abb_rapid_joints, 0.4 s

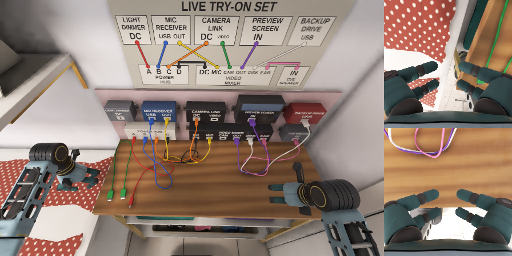R joints -30 18 13 137 22 -88 96, 340 -315 86, 35 -1 -94, -2 -100 0, 26, tips 19 -21 110, 19 21 109, -19 21 109, -19 -21 109. L joints -2 35 6 98 36 -98 100, 391 419 34, -1 0 -100, 19 -98 0, 31, tips 19 24 110, 19 -23 109, -19 -23 109, -19 24 109. Torso joints 833. Base. Head 0 49. Camera 130 1 670, 66 0 -75, 0 -100 0
T_ROB_R: MoveAbsJ [-30.1,18.4,13.2,136.8,21.5,-87.6,95.8], vmax, fine, tool0;
T_ROB_R: g_MoveTo 25.8;
T_ROB_R: Set_thumb [18.6,-21.1,109.5];
T_ROB_R: Set_index [18.6,20.8,109.0];
T_ROB_R: Set_middle [-18.6,20.8,108.7];
T_ROB_R: Set_ring [-18.6,-21.1,108.8];
T_ROB_L: MoveAbsJ [-2.4,35.4,6.4,97.7,35.8,-98.3,100.3], vmax, fine, tool0;
T_ROB_L: g_MoveTo 30.7;
T_ROB_L: Set_thumb [18.6,23.5,109.6];
T_ROB_L: Set_index [18.6,-23.4,109.4];
T_ROB_L: Set_middle [-18.6,-23.5,109.2];
T_ROB_L: Set_ring [-18.6,23.7,109.0];
Set_torso [832.7];
Set_base [0.0,0.0,0.0];
Set_head [0.1,48.6];

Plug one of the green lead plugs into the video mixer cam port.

T_ROB_R: MoveAbsJ [-30.4,18.5,14.2,136.3,22.5,-87.1,95.1], vmax, fine, tool0;
T_ROB_R: g_MoveTo 26.0;
T_ROB_R: Set_thumb [18.6,-21.1,109.6];
T_ROB_R: Set_index [18.6,20.6,108.9];
T_ROB_R: Set_middle [-18.6,20.6,108.6];
T_ROB_R: Set_ring [-18.6,-20.9,108.6];
T_ROB_L: MoveAbsJ [-2.5,35.3,6.1,98.6,35.4,-98.7,101.0], vmax, fine, tool0;
T_ROB_L: g_MoveTo 30.3;
T_ROB_L: Set_thumb [18.6,23.6,109.6];
T_ROB_L: Set_index [18.6,-23.1,109.3];
T_ROB_L: Set_middle [-18.6,-23.2,109.1];
T_ROB_L: Set_ring [-18.6,23.8,108.9];
Set_base [-0.5,-54.9,0.0];
